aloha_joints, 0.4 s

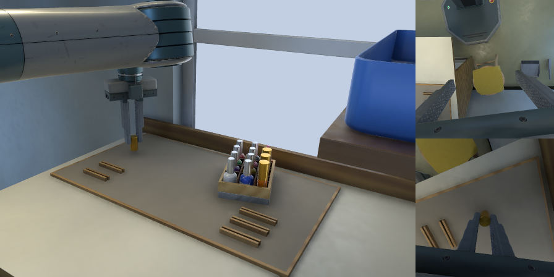R joints 95 40 -102 90 -87 81 -3, 665 -262 56, 0 0 -100, 79 -61 0, 21. L joints 116 26 -73 128 -54 96 -72, 355 73 325, 0 0 -100, 0 100 0, 128. Torso joints 610. Base. Camera -109 -792 419, 87 34 -36, 38 -92 3
[2.027, 0.452, -1.277, 2.229, -0.942, 1.681, -1.265, 1.00, 1.652, 0.703, -1.776, 1.571, -1.514, 1.416, -0.056, 0.17, 0.610, 0.000, 0.000, 0.000]

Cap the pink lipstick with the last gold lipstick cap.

[2.027, 0.452, -1.277, 2.229, -0.943, 1.681, -1.266, 1.00, 1.698, 0.838, -1.751, 1.498, -1.484, 1.490, -0.263, 0.00, 0.610, 0.000, 0.000, 0.000]
